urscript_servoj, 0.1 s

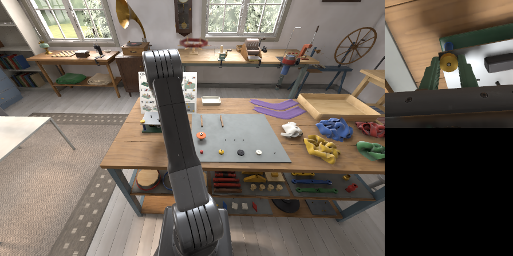R joints -21 51 66 0 63 -153, 645 153 89, 0 0 -100, 10 100 0, 27. Torso joints 430. Base. Head 3 41. Camera -84 4 679, 75 3 -66, 5 -100 0
servoj([-0.3651, 0.8842, 1.1587, -0.0030, 1.0965, -2.6785])
rq_move(193)
set_torso([0.430])
set_base([0.000, 0.000, 0.0000])
set_head([0.0453, 0.7204])

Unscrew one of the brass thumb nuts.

servoj([-0.3671, 0.8846, 1.1572, -0.0028, 1.0982, -2.9026])
rq_move(254)
set_base([0.000, 0.000, 0.0002])
set_head([0.0432, 0.7208])
